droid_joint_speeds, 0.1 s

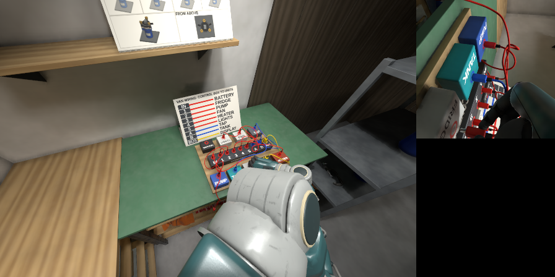R joints -39 -4 74 107 98 -69 -142, 133 -503 903, 57 -58 -59, 74 67 6, 0, tips 15 37 124, 16 59 125, 7 46 63, -10 43 56, -22 42 51. Torso joints 803. Base. Head -54 49. Camera 95 -67 1521, 39 -53 -76, -80 -59 0

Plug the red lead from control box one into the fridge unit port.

[0.00, 0.00, 0.00, 0.00, 0.00, 0.00, 0.00, 1.00, 0.000, 0.000, 0.000, 0.000, 0.000, 0.000, 0.000, 0.000, 0.000, 0.000, 0.000, 0.000, 0.000, 0.000, 0.000, 0.000, 0.000, 0.000, 0.00, 0.00, 0.00]
